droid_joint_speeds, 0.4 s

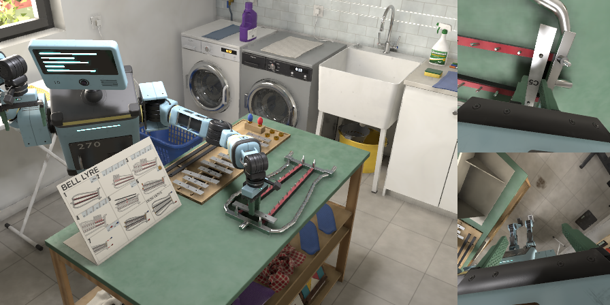R joints 14 140 55 101 -36 102 -131, 361 -238 385, 0 0 -100, 0 -100 0, 110. L joints 111 45 -67 43 -106 97 33, 627 519 44, 0 0 -100, 60 -80 0, 24. Torso joints 377. Base. Camera 1956 20 1145, -82 25 -51, 29 96 0

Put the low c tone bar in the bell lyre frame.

[0.00, 0.00, 0.00, 0.00, 0.00, 0.00, 0.00, 0.00, -0.03, 0.00, 0.00, -0.01, 0.00, -0.03, 0.00, 1.00, 0.000, 0.000, 0.000, 0.000]
